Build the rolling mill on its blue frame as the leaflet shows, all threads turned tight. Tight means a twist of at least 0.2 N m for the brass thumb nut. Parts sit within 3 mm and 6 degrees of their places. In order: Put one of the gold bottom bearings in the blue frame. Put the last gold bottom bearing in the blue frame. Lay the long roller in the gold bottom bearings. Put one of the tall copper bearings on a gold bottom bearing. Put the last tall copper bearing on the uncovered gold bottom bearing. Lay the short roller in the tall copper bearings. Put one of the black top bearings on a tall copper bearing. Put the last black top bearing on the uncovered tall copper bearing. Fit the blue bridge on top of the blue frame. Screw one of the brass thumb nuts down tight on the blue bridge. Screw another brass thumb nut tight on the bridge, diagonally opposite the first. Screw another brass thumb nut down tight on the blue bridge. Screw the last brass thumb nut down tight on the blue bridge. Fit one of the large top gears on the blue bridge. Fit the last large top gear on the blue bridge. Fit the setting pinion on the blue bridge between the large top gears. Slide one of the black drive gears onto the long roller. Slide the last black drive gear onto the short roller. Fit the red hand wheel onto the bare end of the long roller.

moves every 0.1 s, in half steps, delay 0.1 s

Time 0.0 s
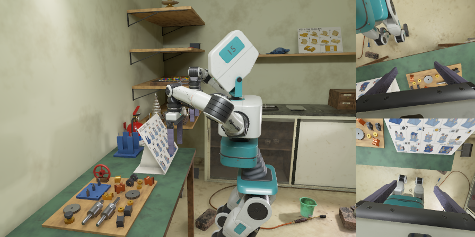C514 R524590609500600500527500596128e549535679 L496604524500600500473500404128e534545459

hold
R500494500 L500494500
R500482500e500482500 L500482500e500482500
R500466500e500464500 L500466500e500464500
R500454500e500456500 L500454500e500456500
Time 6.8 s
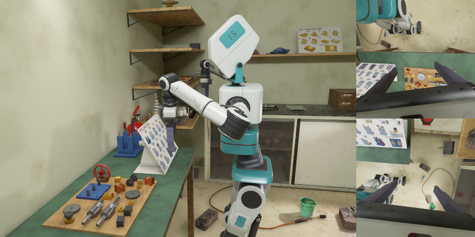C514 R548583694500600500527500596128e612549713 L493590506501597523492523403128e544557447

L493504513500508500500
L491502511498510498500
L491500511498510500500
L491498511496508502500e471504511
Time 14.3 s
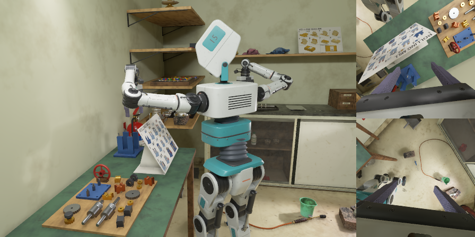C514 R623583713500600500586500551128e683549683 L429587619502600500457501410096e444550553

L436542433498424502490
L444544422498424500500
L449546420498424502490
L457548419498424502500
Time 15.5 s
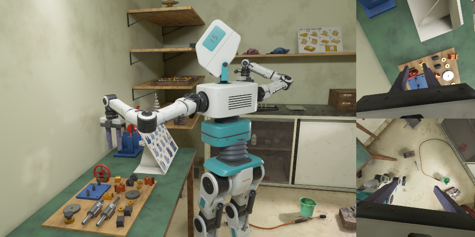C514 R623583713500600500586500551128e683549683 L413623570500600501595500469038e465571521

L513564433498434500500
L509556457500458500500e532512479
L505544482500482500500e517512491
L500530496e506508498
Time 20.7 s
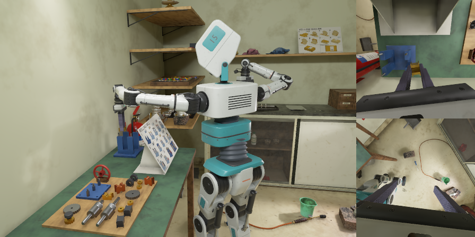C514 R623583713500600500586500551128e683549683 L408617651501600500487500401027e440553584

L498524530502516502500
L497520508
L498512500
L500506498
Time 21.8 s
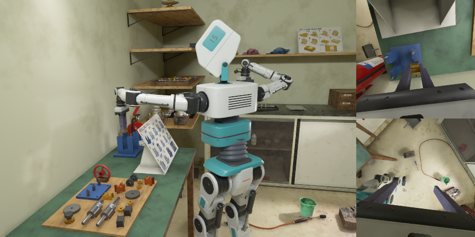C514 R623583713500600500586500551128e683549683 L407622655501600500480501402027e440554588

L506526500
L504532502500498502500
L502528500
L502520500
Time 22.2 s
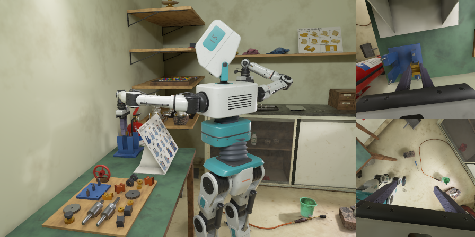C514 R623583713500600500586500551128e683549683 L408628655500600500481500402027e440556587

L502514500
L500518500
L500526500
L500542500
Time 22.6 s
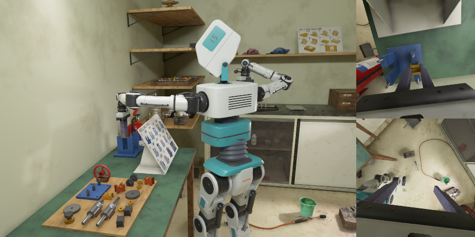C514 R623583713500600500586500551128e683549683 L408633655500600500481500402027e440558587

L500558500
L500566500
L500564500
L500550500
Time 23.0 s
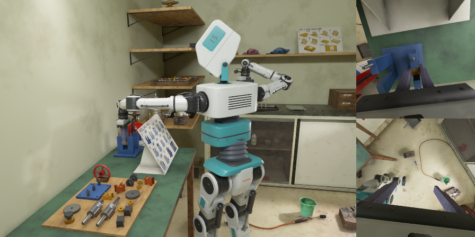C514 R623583713500600500586500551128e683549683 L408646655500600500481500402027e440564589

L500534500
L500520500
L500512500
L500506500e500496504
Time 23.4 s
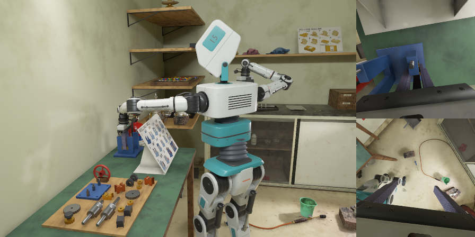C514 R623583713500600500586500551128e683549683 L408652655500600500481500402027e440566590

hold
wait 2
L500500500
hold
hold
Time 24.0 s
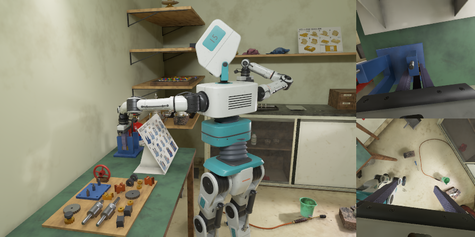C514 R623583713500600500586500551128e683549683 L408652655500600500481500402027e440565590

hold
L500500500500500500510
L500500500500500500508
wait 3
L500484500
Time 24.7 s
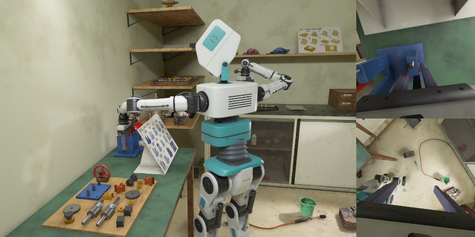C514 R623583713500600500586500551128e683549683 L408652655500600500481500402035e440565590

L500462500
L500432500
L500408498
L499408486498492500500
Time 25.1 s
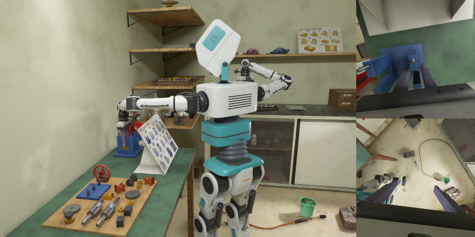C514 R623583713500600500586500551128e683549683 L408641655500600500481500402035e440560587

L499428468498482498500
L499452440500464498500
L499468414500442500503
L498476396500430500500
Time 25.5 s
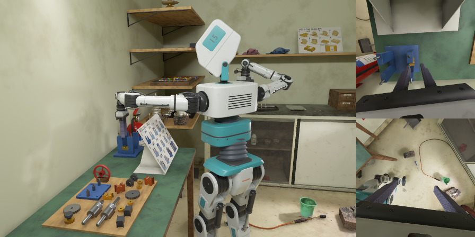C514 R623583713500600500586500551128e683549683 L408627645500600500503500400035e439556574

L497478390500428498500
L497482386498426498500
L499486384498424498500
L501490384500424500500
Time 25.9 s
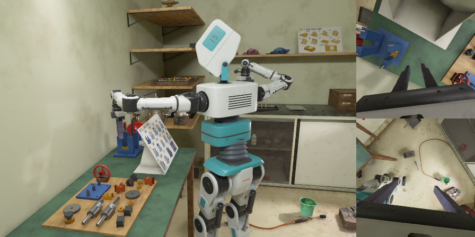C514 R623583713500600500586500551128e683549683 L408622621500600500556500417038e443559552

L503494383498426500500
L503498385498426498500
L505504385498426498500e550528426
L507510383498426500500e553534430
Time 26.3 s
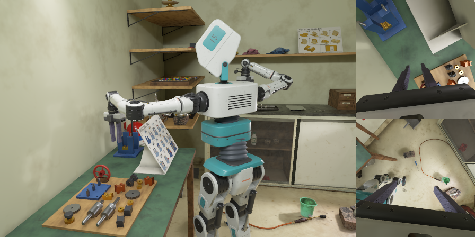C514 R623583713500600500586500551128e683549683 L408621595500600500592500461038e453564533

L507514385500426500503
L507520385498426498500
L509524389498426498500
L509528389498426500500e560524453
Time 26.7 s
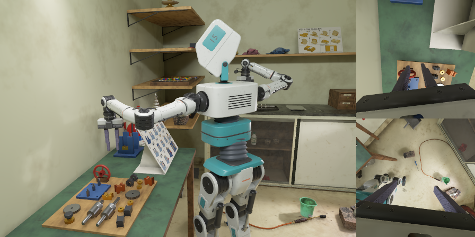C514 R623583713500600500586500551128e683549683 L410625569501600500599499517041e467570519

L509534391498426502500e561528459
L510540393498426500500e557522465
L512544393498426500500e556516469
L512546393498426500500e556518473
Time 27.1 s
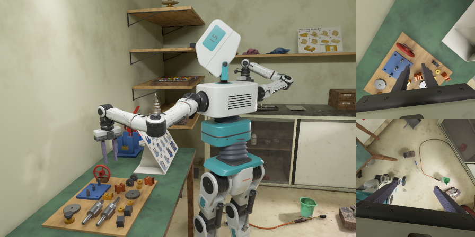C514 R623583713500600500586500551128e683549683 L412632548501600500578499563041e477574512

L512546393498426502503e549518480
L512544399498428502500e543516485
L510542405498434500500e531518491
L507540435498456500500
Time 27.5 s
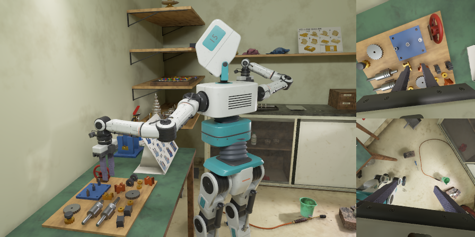C514 R623583713500600500586500551128e683549683 L415642525500600500532500595041e488578508

L504538472498480500503
L499528492
L500516498
L500506500
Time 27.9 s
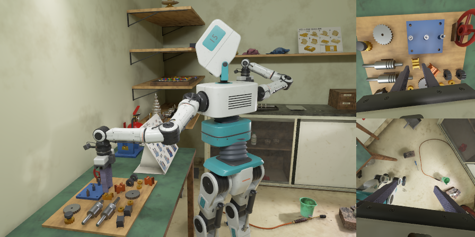C514 R623583713500600500586500551128e683549683 L416650515501600500510500599044e490580507

hold
hold
hold
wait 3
L496522502
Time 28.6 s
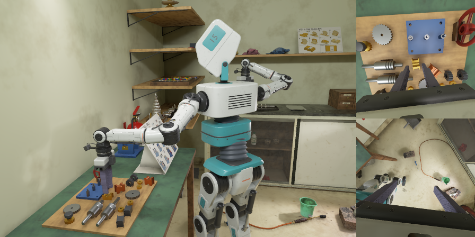C514 R623583713500600500586500551128e683549683 L416651515500600499511501599044e490581507

L494544504502502502500
L494548502e498520506
L498540500e498520506
L500522500
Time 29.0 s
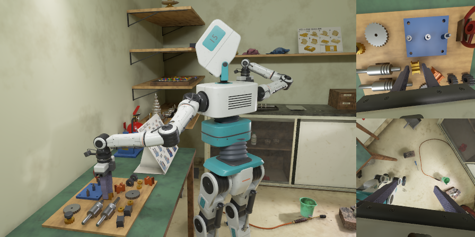C514 R623583713500600500586500551128e683549683 L415660516500600500512500599044e489584509

L500506500
hold
L500500500500500500460
L500500500500500500460
L500500500500500500460
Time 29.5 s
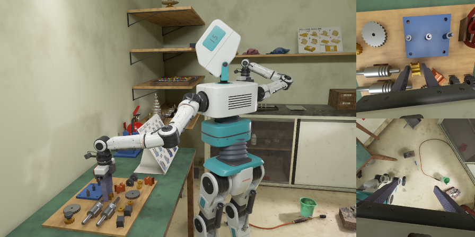C514 R623583713500600500586500551128e683549683 L415661516500600500512500599044e489584509

L500500500500500500460
hold
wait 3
L500478500
L500456506
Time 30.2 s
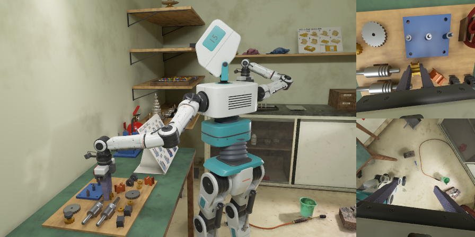C514 R623583713500600500586500551128e683549683 L415661516500600500512500599027e489584509

L499446534
L497446564500502500500e486490503
L495444589e477494508
L496442603e465492513
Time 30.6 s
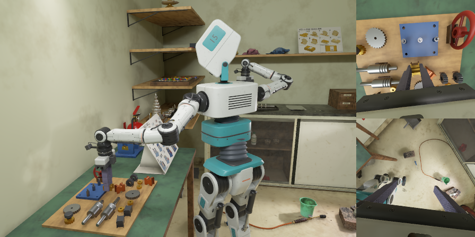C514 R623583713500600500586500551128e683549683 L415650523499600500512500599027e488581508

L496442607e459486515
L497442609502502498500e452486522
L497444609e444470525
L497446609500502500500e442460527
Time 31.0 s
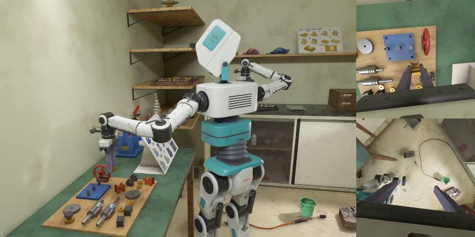C514 R623583713500600500586500551128e683549683 L414638546500600500513500599027e480579512

L497452611e441470535
L497456615e437478545
L497462615502502500500e436476553
L497466617e435470561
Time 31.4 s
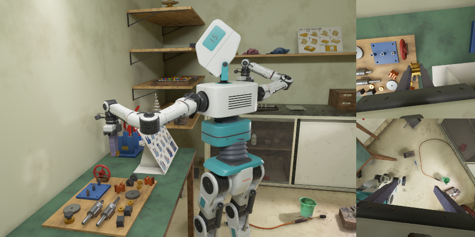C514 R623583713500600500586500551128e683549683 L413627571500600500514500599027e466572520

L497470619e437468567
L499478618500502500500
L498482621
L498486621
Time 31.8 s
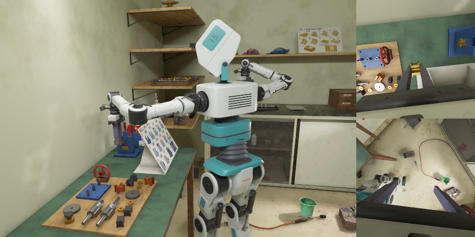C514 R623583713500600500586500551128e683549683 L413620601500600499516500599027e449562540

L500488620502502500500
L500490620
L500490622502502502500
L502492622
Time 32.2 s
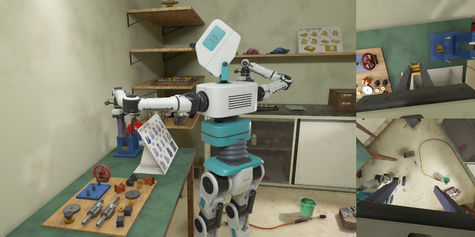C514 R623583713500600500586500551128e683549683 L412618628501600500517500599027e441555562

L502494622e491472611
L502498620
L500498620500502502500
L502500620
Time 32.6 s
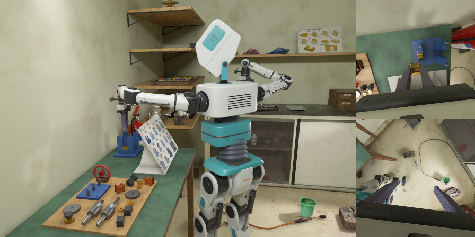C514 R623583713500600500586500551128e683549683 L413617655501600500517500599027e440551589

L503500616502502502500
L502502604502502502500
L499512568
L499520532
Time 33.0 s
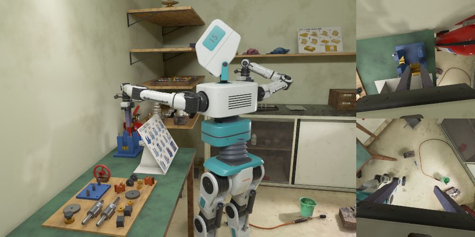C514 R623583713500600500586500551128e683549683 L414618679501600500519500598027e448552614

L497520508
L498512500
hold
hold
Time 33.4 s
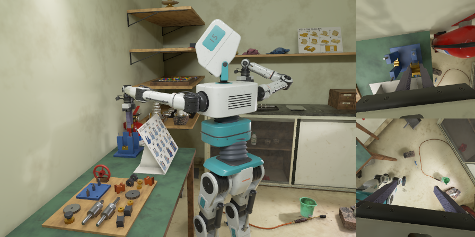C514 R623583713500600500586500551128e683549683 L413622681500600500519500598027e449554615

hold
hold
L500500500
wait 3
L500512498
L500526498
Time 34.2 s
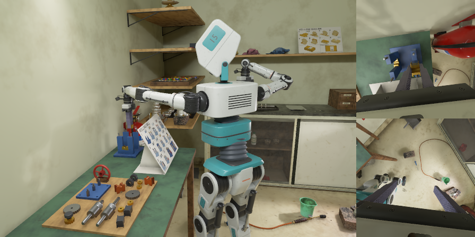C514 R623583713500600500586500551128e683549683 L413622681500600500519500598027e449554615

L500532498
L500528500500498502500
L500520500
L500514500500500500500
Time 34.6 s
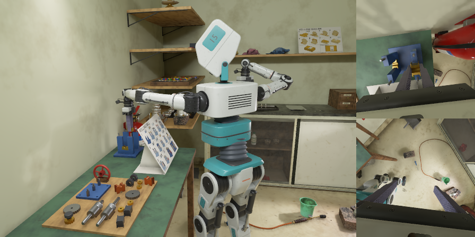C514 R623583713500600500586500551128e683549683 L413628681500600500518500598027e448557614

L500518500
L500526500
L500544500
L500558500
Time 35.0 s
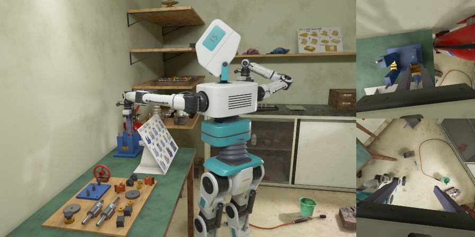C514 R623583713500600500586500551128e683549683 L413633681500600500518500598027e448559615

L500566500
L500562500
L502548500
L500534500
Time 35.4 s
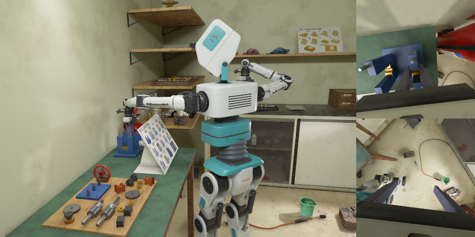C514 R623583713500600500586500551128e683549683 L413648681500600500518500598027e450567617

L500522500
L502514500
hold
L500504500
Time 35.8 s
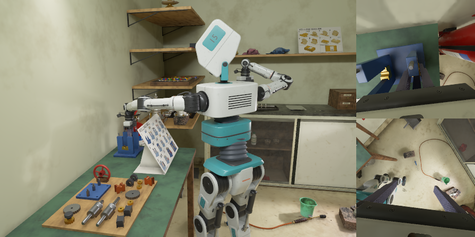C514 R623583713500600500586500551128e683549683 L413652681499600500518500598027e450569617

hold
hold
L500500500
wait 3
L500500500500500500510
L500500500500500500508
hold
hold
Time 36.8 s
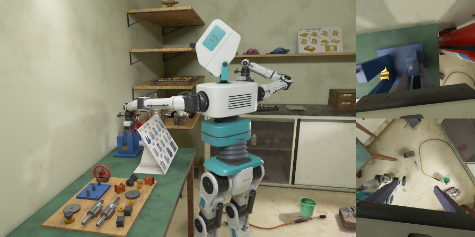C514 R623583713500600500586500551128e683549683 L413652681500600500518500598032e450569617

hold
hold
L500492500
L500474500
L500446498
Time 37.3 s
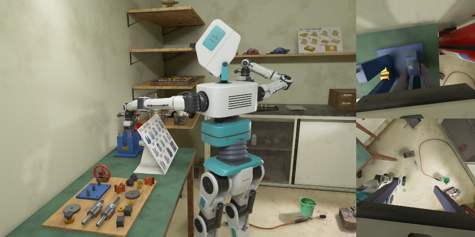C514 R623583713500600500586500551128e683549683 L413651681500600500518500598035e450567617

L500414496
L499396484500496500500
L497398462498488500500
L493412438498480500500
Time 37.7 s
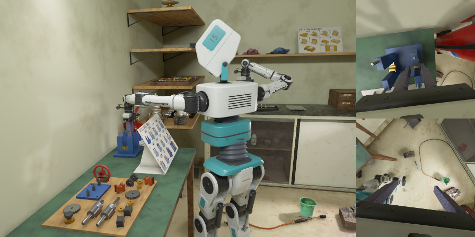C514 R623583713500600500586500551128e683549683 L413632678499600500516500599035e446557609

L492436418498476500500
L490462400498474498503
L491488386498474498500
L492504378500474500500
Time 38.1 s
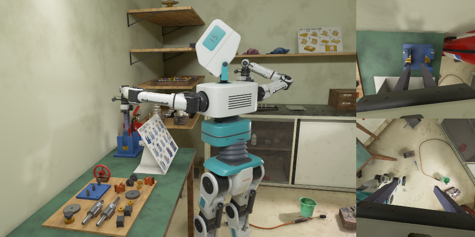C514 R623583713500600500586500551128e683549683 L411619659499600499497501600035e440552587

L492510376500474500500
L492510376498474498500
L492510374498474498500
L492510374500472498500
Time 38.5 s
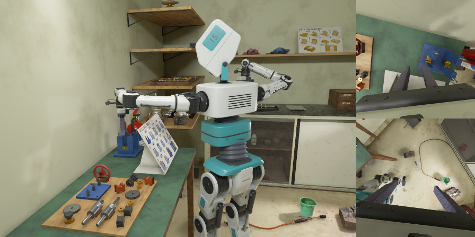C514 R623583713500600500586500551128e683549683 L410621635499600499480501598038e440555567

L492510374500472498500
L492510376498474500503
L492510376498474500500
L494512374498474500500e550530422
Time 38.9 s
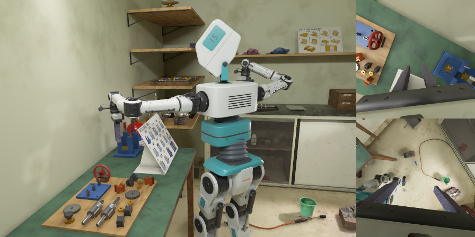C514 R623583713500600500586500551128e683549683 L408623604499600499457500590038e450562538

L496512376500474500500e552532426
L498512376500472500504e555528433
L500514374498472500500e556526441
L504516375498474500500e558526447
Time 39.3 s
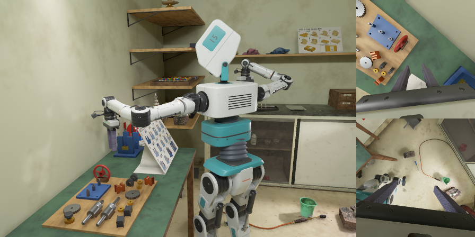C514 R623583713500600500586500551128e683549683 L407626576499600499439500579042e462569523

L508516377498474500500e560520451
L512518377500472500500e559516457
L514520376500472500500e561518461
L518520378500472500503e560518467
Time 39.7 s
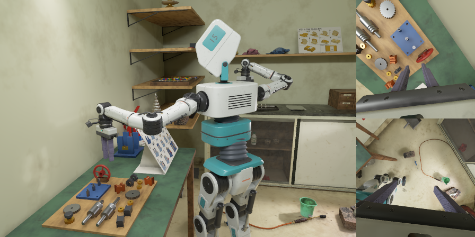C514 R623583713500600500586500551128e683549683 L409630548499600499424500565042e477573512

L523522380498474500500e558512471
L527524382498474500500e554508476
L529526381500472500500e549508480
L531526381500472500500e549504482
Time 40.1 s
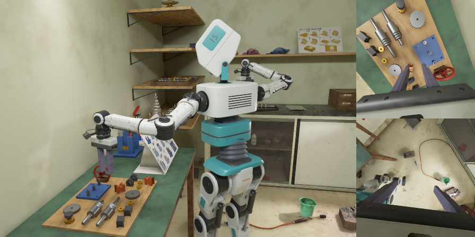C514 R623583713500600500586500551128e683549683 L414635521500600499412500548044e489576507

L531526381500474500500e539504487
L531524383498474500500e531506491
L529524387498474500500e522502494
L525526406498480500500e512502497
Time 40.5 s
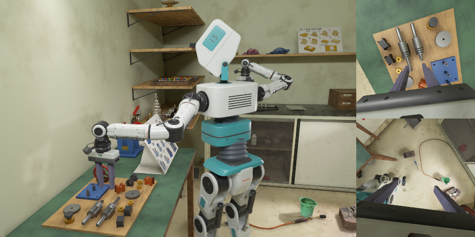C514 R623583713500600500586500551128e683549683 L420640498500600500405500531045e495577505

L516530445500488500500e502506500
L506530477e500510502
L500522494498498500500e498508502
L498514498e498506502
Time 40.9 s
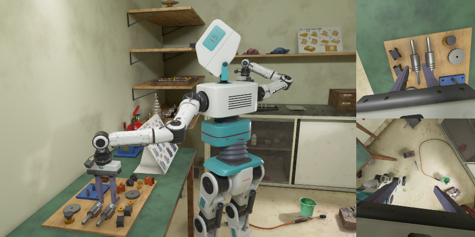C514 R623583713500600500586500551128e683549683 L424647484500600500402500521045e496579505

hold
hold
hold
hold
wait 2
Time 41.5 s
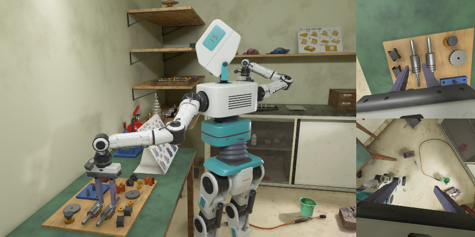C514 R623583713500600500586500551128e683549683 L424648484500600500402500520045e496579505

hold
L502512502
L502526502
L500538500
L500544500
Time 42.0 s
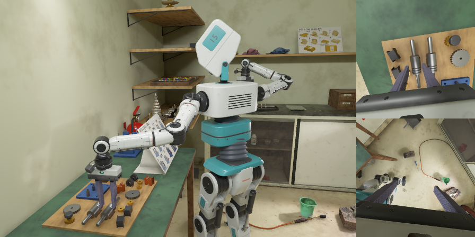C514 R623583713500600500586500551128e683549683 L424653484500600500402500520045e496581506

L500538502
L500526500
L500514500
hold
